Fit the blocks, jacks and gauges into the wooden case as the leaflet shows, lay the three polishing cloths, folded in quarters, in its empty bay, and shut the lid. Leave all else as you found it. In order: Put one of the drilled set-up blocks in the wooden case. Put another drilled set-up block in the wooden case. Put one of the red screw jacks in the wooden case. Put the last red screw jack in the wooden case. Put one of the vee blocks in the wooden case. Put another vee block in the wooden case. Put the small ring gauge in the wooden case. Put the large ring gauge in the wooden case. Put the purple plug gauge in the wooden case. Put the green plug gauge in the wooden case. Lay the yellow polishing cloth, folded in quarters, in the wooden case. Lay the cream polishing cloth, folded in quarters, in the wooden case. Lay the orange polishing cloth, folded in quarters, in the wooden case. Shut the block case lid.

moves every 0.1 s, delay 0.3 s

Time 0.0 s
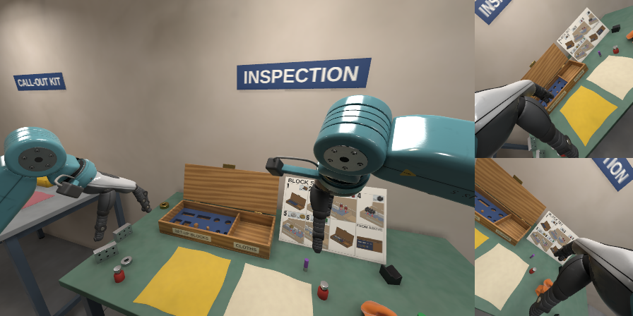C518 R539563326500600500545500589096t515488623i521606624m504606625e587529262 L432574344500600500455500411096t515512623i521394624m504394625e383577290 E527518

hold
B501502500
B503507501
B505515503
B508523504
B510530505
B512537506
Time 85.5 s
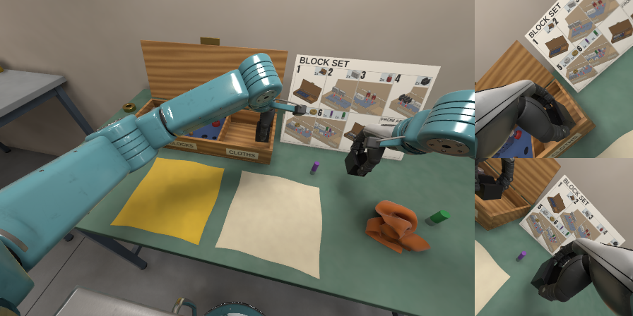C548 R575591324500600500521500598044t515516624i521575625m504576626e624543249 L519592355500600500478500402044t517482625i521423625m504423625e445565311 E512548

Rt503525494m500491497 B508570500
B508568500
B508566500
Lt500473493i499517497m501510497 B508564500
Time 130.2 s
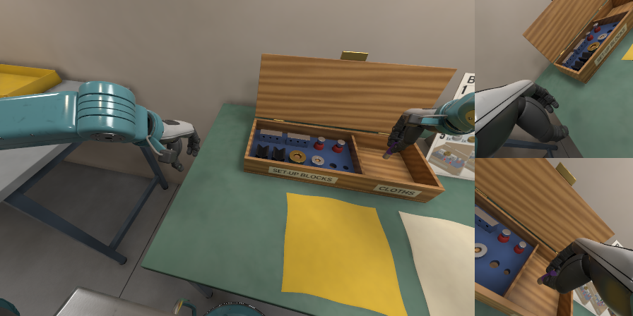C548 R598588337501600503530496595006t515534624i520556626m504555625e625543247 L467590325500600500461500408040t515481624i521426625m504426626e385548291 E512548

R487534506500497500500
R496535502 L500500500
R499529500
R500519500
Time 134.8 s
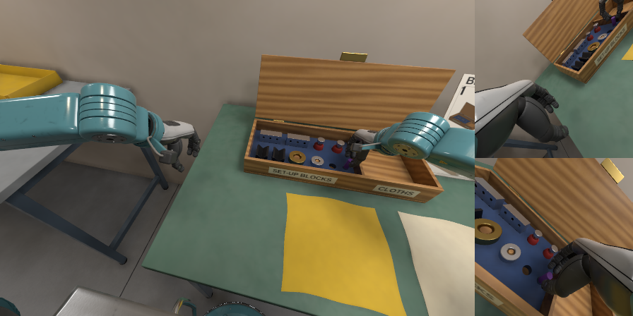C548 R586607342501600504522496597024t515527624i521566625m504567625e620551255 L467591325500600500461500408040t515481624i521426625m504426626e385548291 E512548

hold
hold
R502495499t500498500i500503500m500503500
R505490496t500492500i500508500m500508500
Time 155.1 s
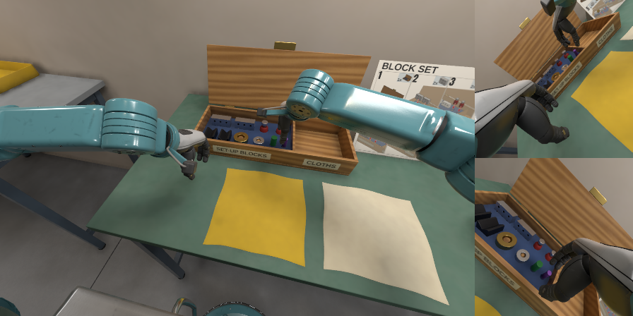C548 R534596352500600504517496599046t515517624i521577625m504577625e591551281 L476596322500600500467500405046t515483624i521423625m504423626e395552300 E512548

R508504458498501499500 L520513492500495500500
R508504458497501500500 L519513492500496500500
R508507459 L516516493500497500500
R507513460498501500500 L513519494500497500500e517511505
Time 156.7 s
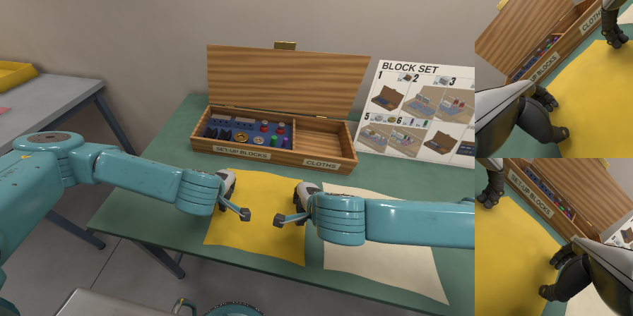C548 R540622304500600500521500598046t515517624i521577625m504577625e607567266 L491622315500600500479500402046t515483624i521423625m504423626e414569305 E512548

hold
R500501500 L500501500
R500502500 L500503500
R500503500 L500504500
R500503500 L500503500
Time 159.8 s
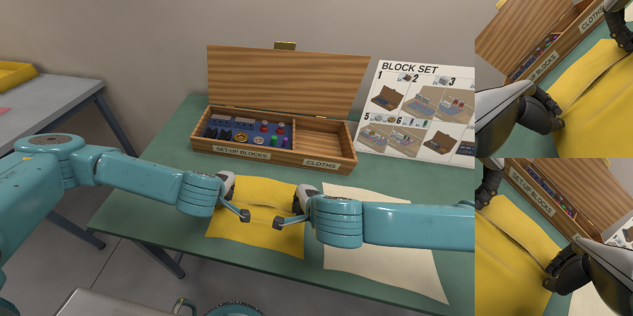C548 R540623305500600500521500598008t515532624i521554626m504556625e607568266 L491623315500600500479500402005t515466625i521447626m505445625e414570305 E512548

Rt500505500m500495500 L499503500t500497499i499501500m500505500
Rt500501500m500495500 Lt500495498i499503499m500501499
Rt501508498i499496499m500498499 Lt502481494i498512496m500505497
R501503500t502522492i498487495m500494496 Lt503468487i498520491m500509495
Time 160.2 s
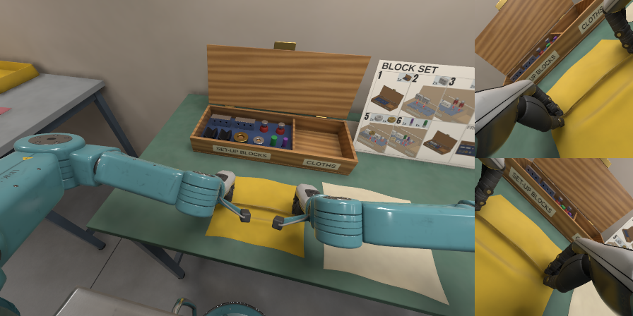C548 R540623305500600500521500598000t515535625i522549625m504551625e607568266 L491623315500600500479500402000t515464626i522449626m504449626e414570305 E512548

Rt504534485i497479490m501490494 Lt505460480i497526486m501512493
Rt505538481i495477487m501488493
Ri494478488
Ri496477487
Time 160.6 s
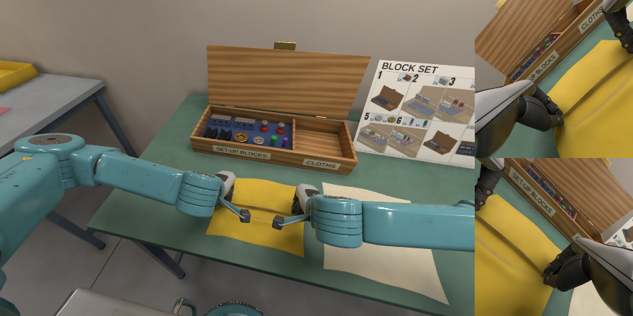C548 R540623305500600500521500598000t515537625i524547625m504549625e607568266 L492623315500600500479500402000t515461625i521449626m503452624e414570305 E512548

hold
R501503500
R501504500i496476487
L499504501
hold
R502503500
hold
L499503500
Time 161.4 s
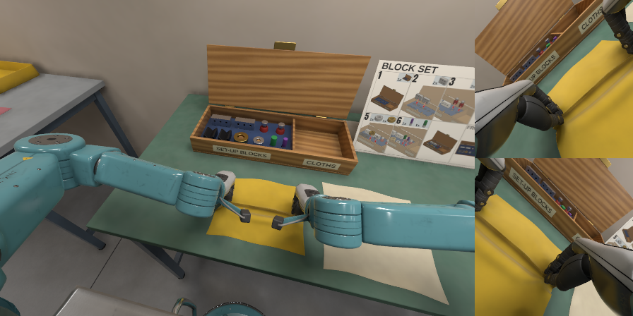C548 R540623305500600500521500598000t514538624i522549625m505549625e607568266 L492623315500600500478500402000t516460625i521449626m503453623e414570305 E512548

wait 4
R501504500 L499504500
hold
hold
R502503500
hold
hold
L499503501
hold
hold
R501501499 L499501500
R501498499 L499499500
R501494499 L499494499
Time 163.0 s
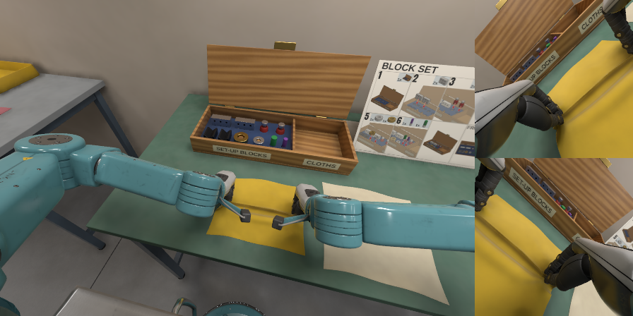C548 R540623305500600500520500598000t514538624i522548625m505549625e607568266 L492623315500600500478500402000t515460625i521449626m503453623e414570305 E512548

R501489499 L499489499
R501485498 L499485498
R500483498 L499483498
R500482498 L499482498
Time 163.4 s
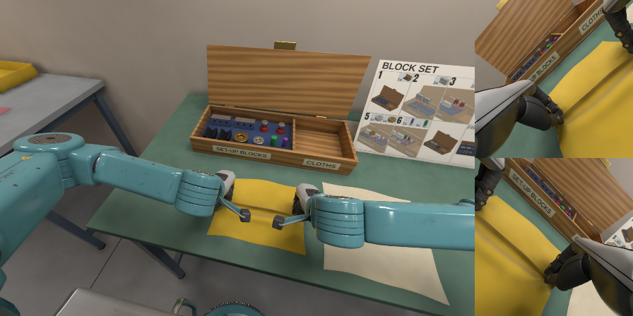C548 R540621304500600500521500598000t514538624i522549625m505549625e607566266 L491620315500600500479500402000t516460625i521448626m503453623e414569305 E512548

R500482498 L499482498
R500482498 L499482498
R500482498 L500482498e502489504
R499482498 L499482498e503488504
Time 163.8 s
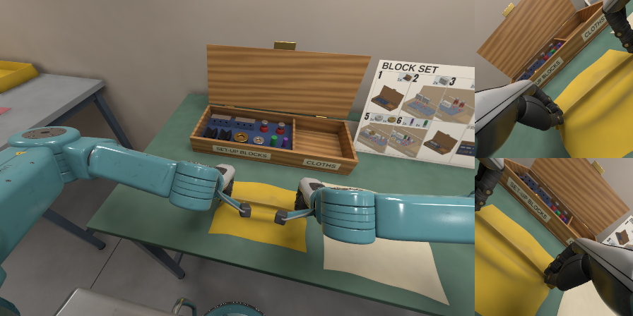C548 R540613303500600500521500598000t514538624i522549625m505549625e607563267 L491613314500600500479500402000t516460625i521448626m503453623e414566307 E512548

R499482497 L499482498e503490503
R500482498 L500481498e503492503
R500482498 L500482498e503491503
R500481498e499483505 L499482498e503489503
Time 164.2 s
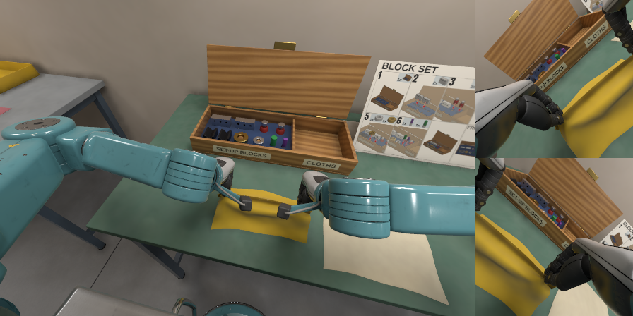C548 R539605302500600500521500598000t514538624i522549625m505549625e607559268 L491605313500600500479500402000t516460625i521448626m503453623e415562308 E512548

R499482498e499478505 L499482498e503489504
R499485498e499482504 L500485498e503488503
R500488498 L500488499e503487502
R500492499 L500492499e501487502
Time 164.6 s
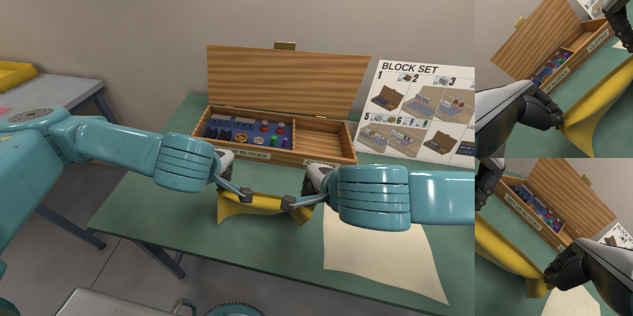C548 R539597301500600500521500598000t514538624i522549625m505549625e607552270 L491597312500600500479500402000t516460625i521448626m503453623e416558310 E512548

R500495500 L499495499e500491501
L499498500e499494501
hold
hold
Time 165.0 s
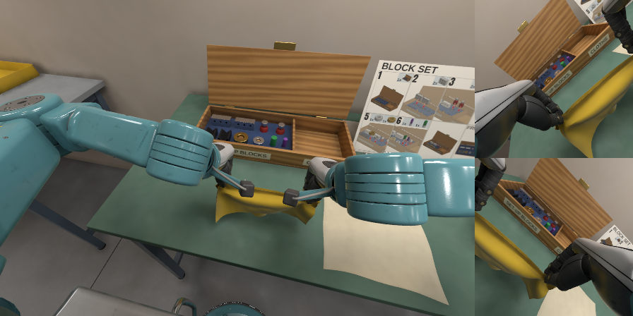C548 R539594301500600500521500598000t514538624i522549625m505549625e607549271 L491594311500600500479500402000t515460625i521448626m503453623e416553311 E512548

hold
hold
hold
hold
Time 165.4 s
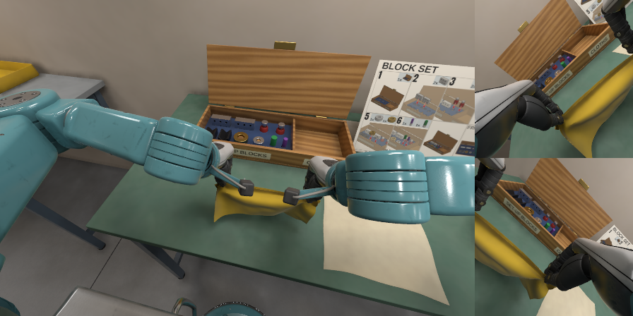C548 R539593301500600500521500598000t514538624i522549625m505549625e607549271 L491593311500600500479500402000t515460625i521448626m503453623e416552311 E512548

hold
hold
hold
hold
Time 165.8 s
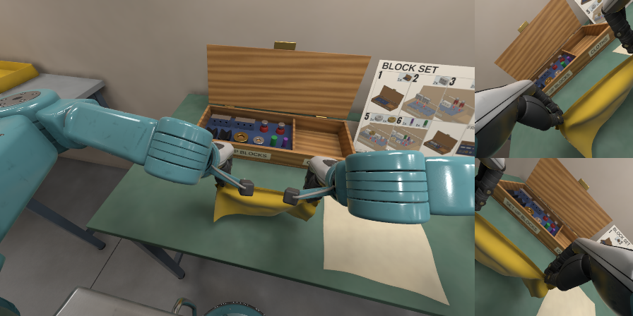C548 R539594301500600500521500598000t514538624i522549625m505549625e607549271 L491593311500600500479500402000t515460625i521448626m503453623e416552311 E512548

hold
hold
hold
hold
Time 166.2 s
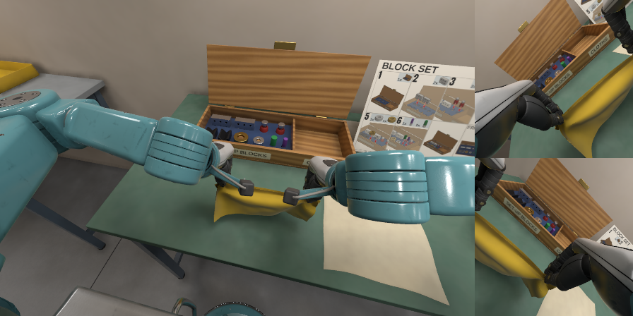C548 R539594301500600500521500598000t514538624i522549625m505549625e607549271 L491593311500600500479500402000t515460625i521448626m503453623e416552311 E512548

R500501498 L500501499
R500502497 L499503497
R499504495 L499505495
R499506495e499497501 L498506495501499500500
R500508498e500495500 L499509499
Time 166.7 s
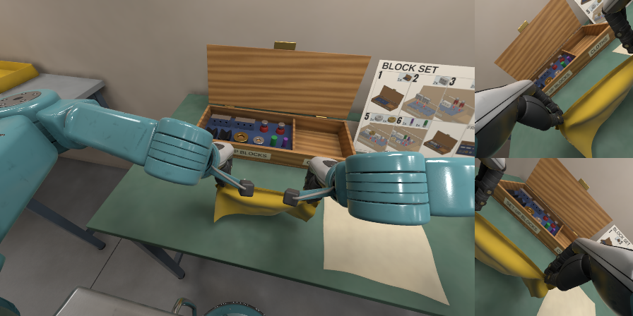C548 R539594300500600500521500598000t514538624i522549625m505549625e607549271 L491594311500600500479500402000t515460625i521448626m503453623e416552311 E512548

R501510503e501496499 L501511504
R502512507499501500500 L501512508499500501500
R502511510 L501511509
R502511510499500500500 L502511510499500500500
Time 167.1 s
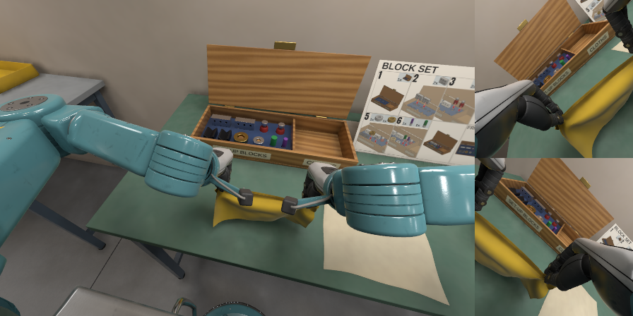C548 R539598300500600500521500598000t514538624i522549625m505549625e607548271 L491598310500600501479501402000t515460625i521448626m503453623e416555310 E512548

R503510510499499501500 L502510510499500500500
R503510509498500501500 L502510510498500500500
R503511510 L502510510
R502511510498500500500 L501511510499500500500
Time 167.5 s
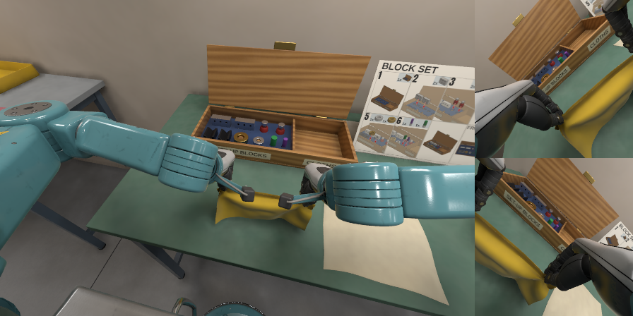C548 R540602304500600498521502598000t514538624i522549625m505549625e607550270 L491602314499600499480499402000t515460625i521448626m503453623e416557310 E512548

R502510510 L501511510499500500500
R502510509499500500500 L502511510498500501500
R503511509498500501500 L502511510
R503511510 L502510510498500500500
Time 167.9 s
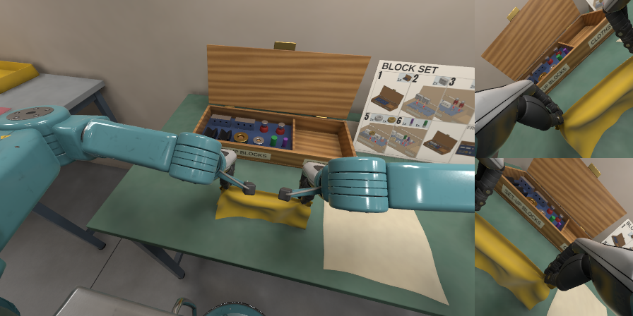C548 R540607308500600496521504598000t514538624i522549625m505549625e607552270 L492607319499600497480497402000t515460625i521448626m503453623e415559309 E512548

R503510510498500500500 L502510510498500500500
R502510510498500500500 L501510510498500500500
R502510510497500501500 L501510510497500501500
R503510511497500501500 L502510511497500501500
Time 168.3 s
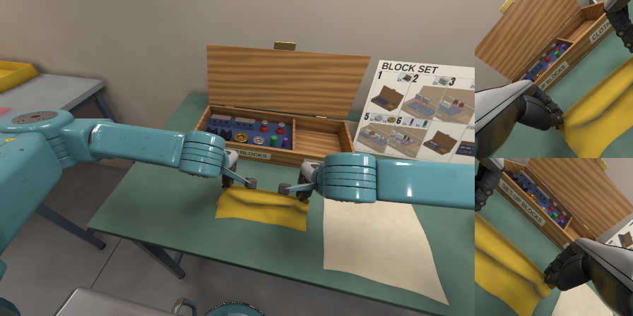C548 R541611312499600493521507597000t514538624i522549625m505549625e607554270 L493611323498600493480493402000t516460625i521448626m503453623e415560309 E512548

R503510511497500501500 L502510511497500501500
R503510511497500501500 L502510511497500500500
R503509510497499501500 L502509511497500500500e503499501
R503509511497500500500 L502509511497500501500
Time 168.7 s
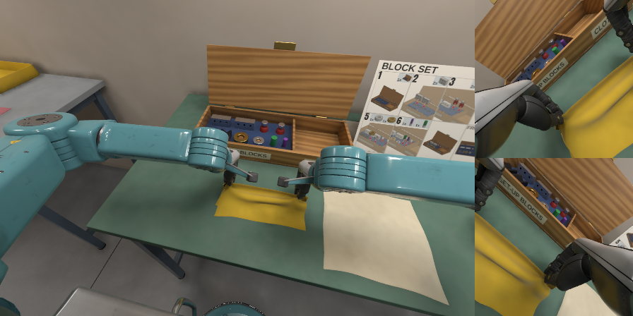C548 R542616316498599488521512597000t514538624i522549625m505549625e606555270 L494616327497599489479489403000t516460625i521448626m503453623e416562309 E512548

R503509511497500500500 L502508512497500501500
R503509512497500501500 L502508512497500501500
R503507512497500501500 L502507513497500500500
R503505511 L502505511497500500500
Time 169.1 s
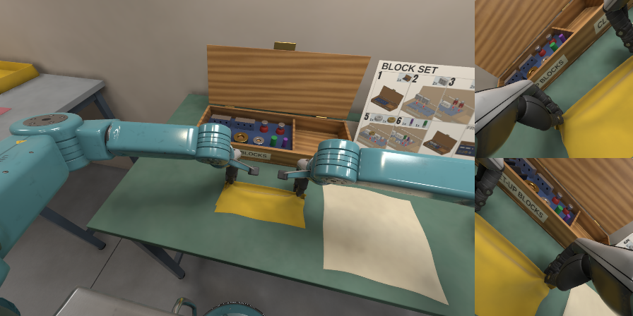C548 R543620321497599484521516596000t514538624i522549625m505549625e604557271 L495620331496599484480484403000t516460625i521448626m503453623e418562309 E512548

R502504509498500500500 L502504509
R502503506 L501502506499500501500
R501501503 L500501504
hold
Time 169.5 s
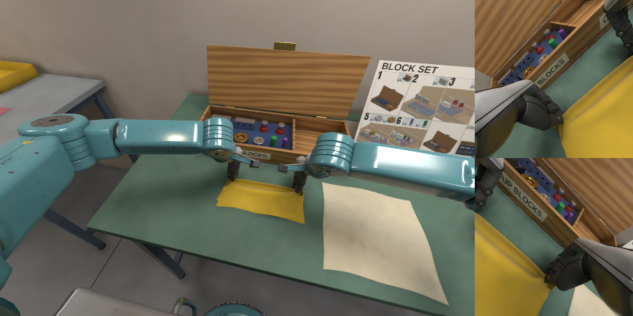C548 R544622325496598480521520596000t514538624i522549625m505549625e603557272 L496622336496598481480480404000t516460625i521448626m503453623e420563310 E512548

L500500501
hold
R501500501
hold
R500500500
hold
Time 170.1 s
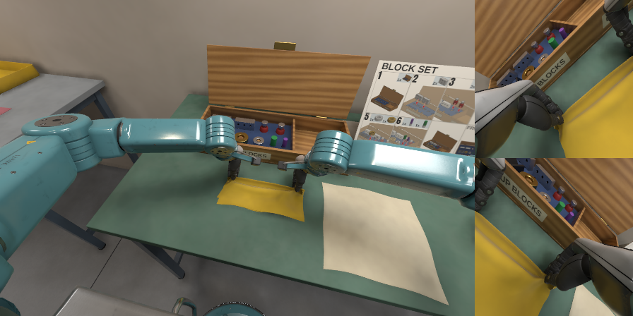C548 R544623326496598480521521596000t514538624i522549625m505549625e602557273 L496622337495598480480479404000t516460625i521448626m503453623e421563310 E512548

Rt505533484i497479489m500491495 Lt504466483i497525488m502507496
Rt503514494i499496497m499504499 Lt502485493i499508496m501496500
Rt501489499i500518501m499520501 Lt500510499i500487500m501480502
Rt501478500i500527500m500524501 Lt499521500i500478499m500475502
Rt501474501i499528499m501520500 Lt500524500i499477499m501479501
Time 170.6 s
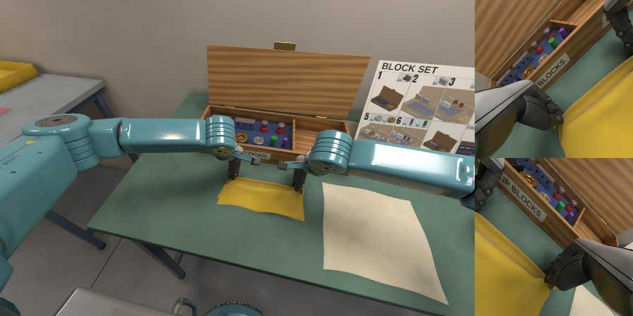C548 R544623326496598480521521596000t514538624i521550626m504550625e602557273 L496622337495598480480479404000t516460625i522448626m502452624e421563310 E512548

Rt500484501i499515499m501512500 Lt500515500i499486499m501488500
Rt500495500i499509500m500506500 Lt500505500m501496500
Li500497500
Lt500499500
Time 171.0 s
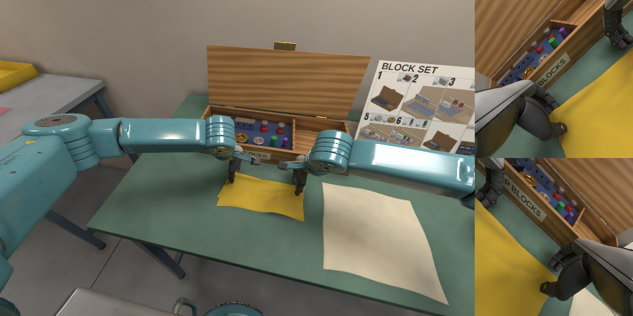C548 R544622326496598480521520596044t515516624i521576625m504575625e603557273 L496622337495598480480480404039t515481624i521427625m503427625e421563310 E512548

Lt500499500
R500501500499500500500i501504500 Li501498501
hold
Li501499501
Ri500502501
hold
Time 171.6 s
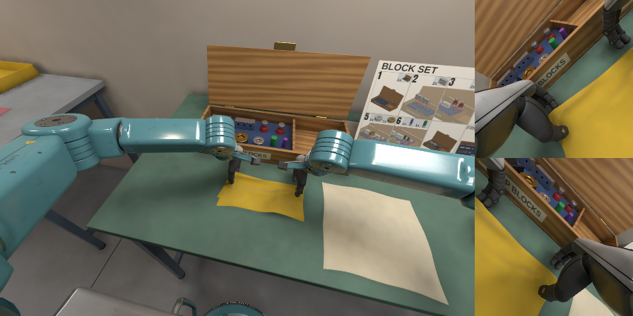C548 R544622326496598480521521596047t515516624i521578625m504578625e603557273 L496622337495598480480480404041t515481624i521425625m504426625e421563310 E512548

hold
R500501501 L500500500i500499500
R501499502i500501500 L500498501
R501495502500499500500 L499494502500500500500
R501490501501498500500 L497489502501500499500i500501500
R501485498503496500500i500499500 L494485500503500499500
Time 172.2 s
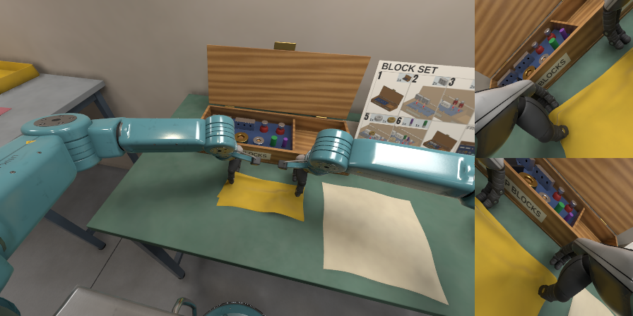C548 R545622326496598479521521596047t515516624i521579626m504578625e602557273 L496622337495598480480480404041t515481624i522425626m504426625e421562310 E512548

R502482496504494500500i500498500 L490482498504500499500
R502480495505493500500 L488481497504500499500
R502480494505493499500 L488480496504500499500
R502482494504493499500 L489482496504500499500e487489498
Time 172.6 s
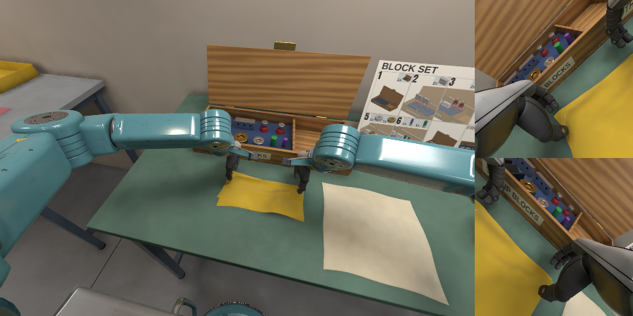C548 R545616326497598483516517597047t515516624i521578626m504578625e605554271 L493616337497599484480483404040t515481624i521426626m504426625e417560309 E512548

R502484495503494500500 L491485497504500500500
R502489497502496500500 L493489498503500500500
R501493498502498500500 L496493499
R501496499501499500500 L497496500
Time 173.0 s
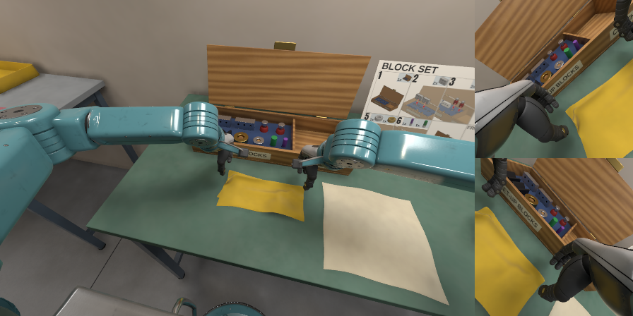C548 R546608324499599489506511599046t515516624i521577626m504578625e609550268 L489608336498599490479490403040t515481624i521426626m504426625e411556308 E512548

L499499500500500500500
L500500500
hold
hold
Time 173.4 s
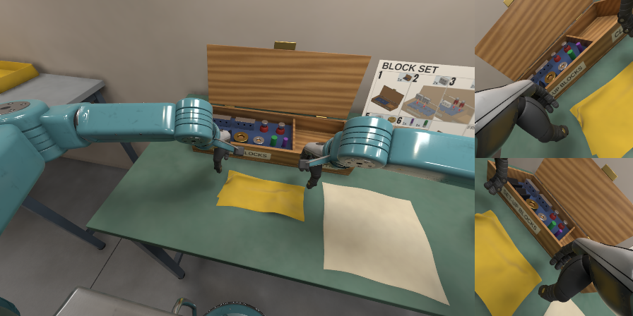C548 R547606323500600491504509600046t515516624i521577626m504578625e610549267 L488606336498600492479491403040t515481624i521426626m504426625e410555308 E512548

R500500499 L501500499500502500500i500501500
R502500498 L503500499500504500500t500493499i499505499m500503499
R504499497 L505501497500507500500t500498500i500503500m500502500
R505499495501501500500 L507501496501510500500t500494499i500504499m500502499
R506498494501502500500 L509501495501513499500t501487497i500509498m500505499
R507499493501502500500 L510502495501516499500t500498500i500501500m500501500
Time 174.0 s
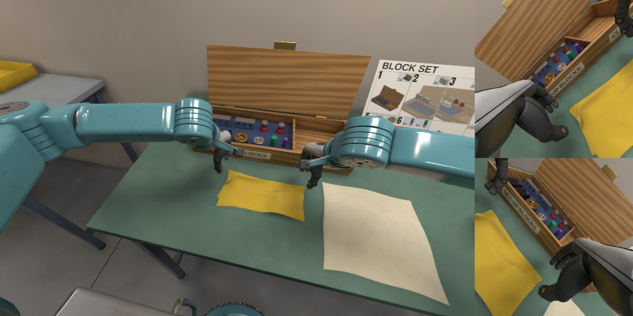C548 R547606323500600491504509600046t515516624i521577626m504578625e611549266 L488606335498600492475491403035t515478624i521428625m504427625e410555308 E512548

R507498493 L511502494501517500500t499505501i500497501
R507499492501501500500 L511502494501516500500t499508502
R508498492501502500500 L512501494500516499500
R508499492 L511502494500517499500i500499500e500497500
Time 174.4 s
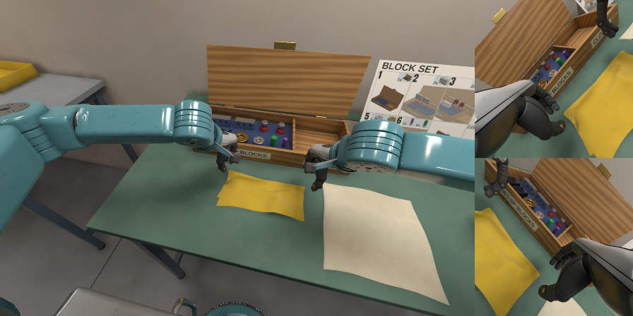C548 R550605320499600492506508600046t515516624i521577626m504578625e614549264 L492607333497600494456493410025t516471623i521433624m504430624e409555307 E512548

R507498493500502500500 L511502494501517499500
R507498493501502500500 L511501494501516499500
R508499493501502500500 L511501494500516499500
R508499492 L511501494500516499500
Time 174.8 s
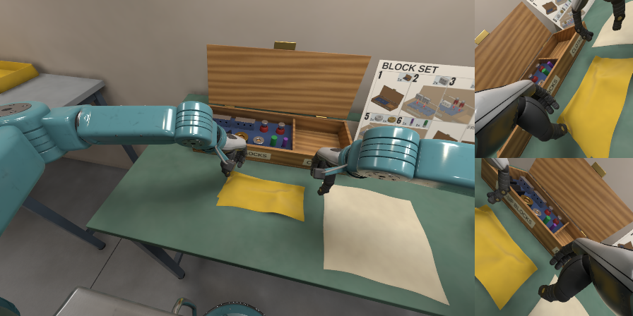C548 R553605317499600494508506599046t515516624i521577626m504578625e617549260 L497608331496600496436494424034t515478624i521429625m504429625e410555308 E512548

R507498492501502500500 L511502494501516499500
R507498493 L511502494501516499500
R507498493501502499500 L511501494500517499500
R508498493 L511501495500517499500
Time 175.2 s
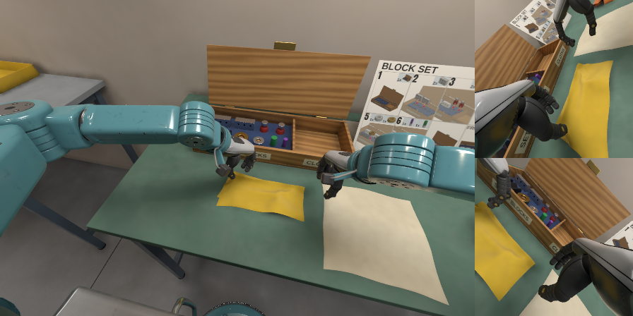C548 R556604314499600495511505599046t515516624i521577626m504578625e619549256 L502608328496600497419495441034t515478624i521429625m504429625e411555308 E512548

R508498493501501500500 L510501495500516499500
R508499492501502500500 L511502494500516499500
R508499492 L511501494500516499500e509497504
R507499493500502500500 L511502494500516499500
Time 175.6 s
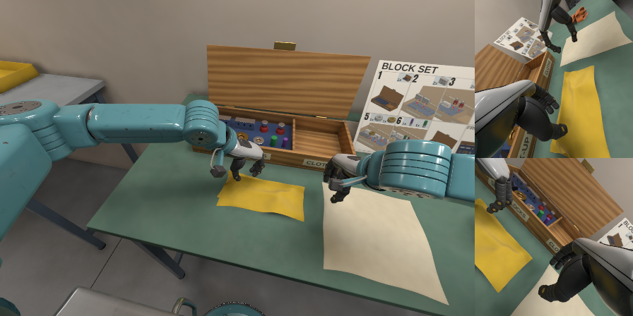C548 R559603311500600496513504599046t515516624i521577626m504578625e622549253 L506609326497600499407497463034t515478624i521429625m504429625e414555309 E512548

R507498493 L511501494500516499500
R507498492501502500500 L511502494500517499500
R508498492 L511502494500517499500
R508499493501502500500 L510503494500516499500
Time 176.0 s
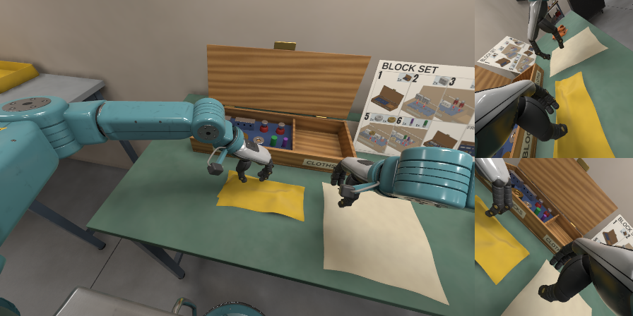C548 R562603308499600497516503599046t515516624i521577626m504578625e624548250 L511609324498600500402498483034t515478624i521429625m504429625e417555310 E512548

R508498493 L510508495500515499500
R507498493501501499500 L509515496500514499500
R506498494501501499500 L506522497500509499500
R505499495500502500500 L502524498500504500500
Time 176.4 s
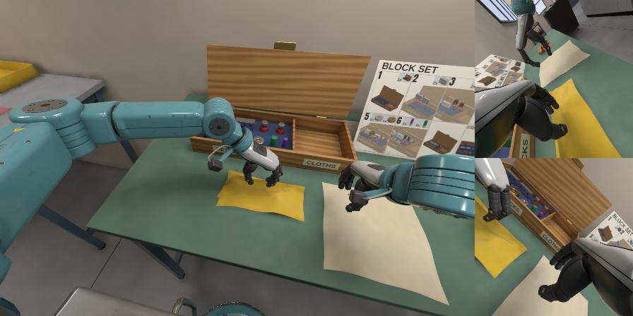C548 R566602305499600499519501598046t515516624i521577626m504578625e626548244 L516611321499600500400499510034t515478624i521429625m504429625e423557312 E512548

R503500497 L500520499
R502500498 L500512500
L500506501
hold
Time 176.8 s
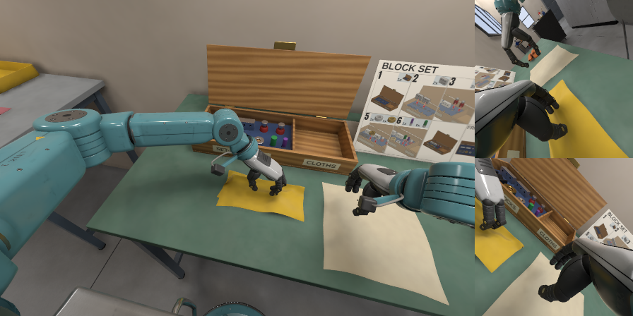C548 R568601302500600500521500598046t515516624i521577626m504578625e628548241 L518619320500600500402500521034t515478624i521429625m504429625e426563311 E512548

L500500500
hold
hold
L500501500
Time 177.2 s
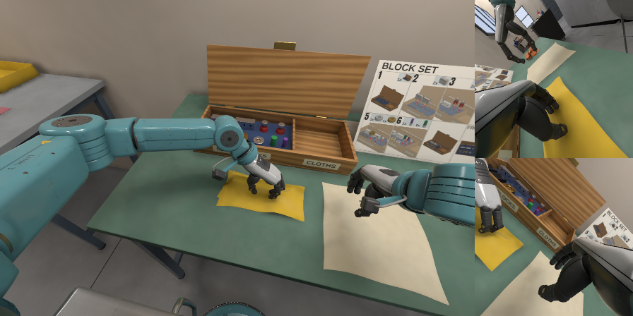C548 R569601302500600500521500598046t515516624i521577626m504578625e628548241 L518622320500600500402500521034t515478624i521429625m504429625e426564311 E512548

L500503500
L500504500
L500504500
L500504500
L500504500
L500505500
